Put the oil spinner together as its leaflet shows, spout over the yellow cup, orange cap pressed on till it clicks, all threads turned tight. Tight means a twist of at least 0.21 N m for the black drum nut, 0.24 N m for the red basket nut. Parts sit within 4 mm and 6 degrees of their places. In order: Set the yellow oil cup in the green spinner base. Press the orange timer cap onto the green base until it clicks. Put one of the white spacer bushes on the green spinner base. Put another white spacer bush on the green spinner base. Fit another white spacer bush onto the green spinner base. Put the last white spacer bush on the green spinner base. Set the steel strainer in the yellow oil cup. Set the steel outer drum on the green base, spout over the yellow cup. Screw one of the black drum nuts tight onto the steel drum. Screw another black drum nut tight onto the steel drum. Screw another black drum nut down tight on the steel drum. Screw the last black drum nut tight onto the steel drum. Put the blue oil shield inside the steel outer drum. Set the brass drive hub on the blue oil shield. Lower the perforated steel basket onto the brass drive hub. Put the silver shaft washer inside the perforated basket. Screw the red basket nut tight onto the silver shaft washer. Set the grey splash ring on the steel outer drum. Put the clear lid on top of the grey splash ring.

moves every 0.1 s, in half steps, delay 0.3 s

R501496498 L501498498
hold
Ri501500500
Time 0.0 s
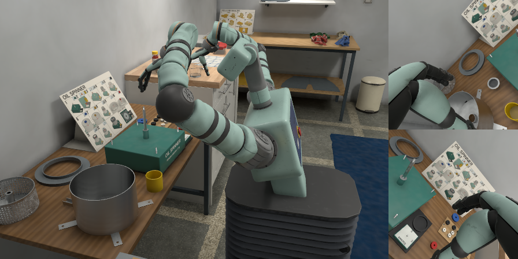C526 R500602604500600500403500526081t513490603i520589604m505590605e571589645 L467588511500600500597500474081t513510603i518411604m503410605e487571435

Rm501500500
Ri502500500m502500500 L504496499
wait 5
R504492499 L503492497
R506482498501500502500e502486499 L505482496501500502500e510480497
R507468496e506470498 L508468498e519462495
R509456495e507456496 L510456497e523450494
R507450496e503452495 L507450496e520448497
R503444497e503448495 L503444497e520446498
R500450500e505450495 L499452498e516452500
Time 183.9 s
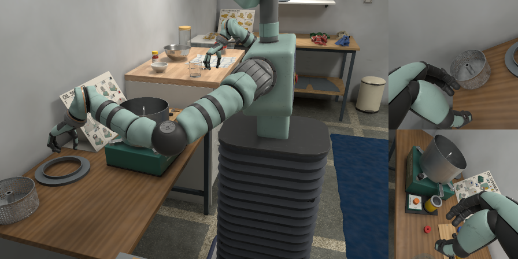C526 R520607650499600500411499455033t512516605i521562605m505562605e602602664 L396628482498598520598498518036t512485604i520436605m505437605e482597439

hold
L503498500
R503498497
hold
R503498497 L501498499
hold
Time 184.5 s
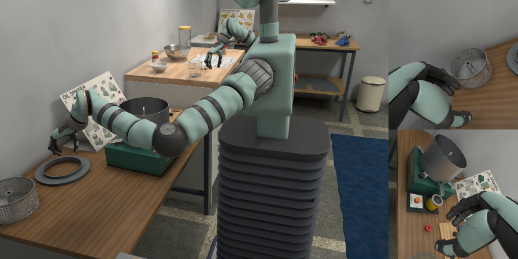C526 R521607651500600501411500455033t512516605i521562605m505562605e602601664 L395629483498598520598498520036t512485604i520436605m505437605e482598439

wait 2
B500497494
B500490484
B500484473
L504494510 B500478462
B500471452
B499466444
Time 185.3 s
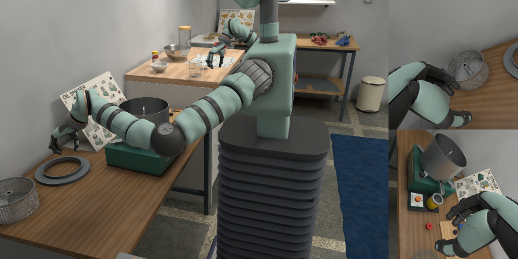C526 R523607651500600501410500456033t512516605i521562605m505562605e606601665 L395630485498598521598498518036t512485604i520436605m505437605e481598443

B499463437
B499459431
B498456427
B498455424
B498455423
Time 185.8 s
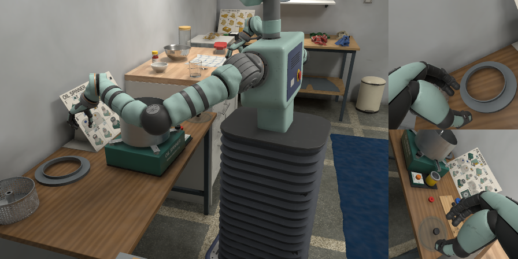C526 R553607675500600501403500475033t512516605i521562605m505562605e635601670 L394630538502598520600498498036t512485604i520436605m505437605e469598477

B498455424
B499456427
B499459431
B499463437
B499467445
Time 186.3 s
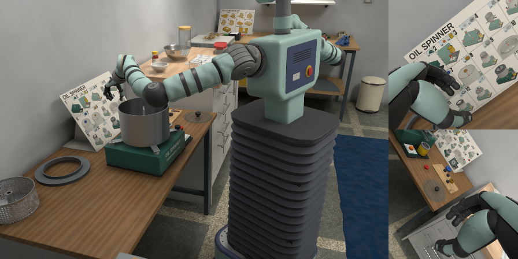C526 R603607696500600500400500504033t512516605i521562605m505562605e680601668 L411630610508598519595498469036t512485604i520436605m505437605e466598530

B499472453
B500479463
B500485474
B500491485
hold
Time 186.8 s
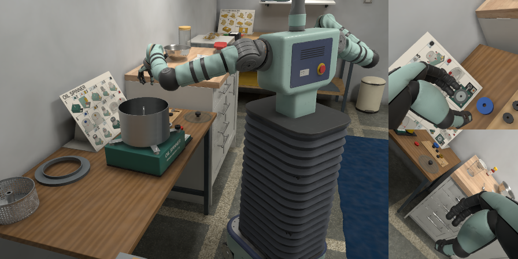C526 R645607702500600500404500526033t512516605i521562605m505562605e714601656 L439629662512598516586498448036t512485604i520436605m505437605e474598571

hold
L498498496
hold
hold
hold
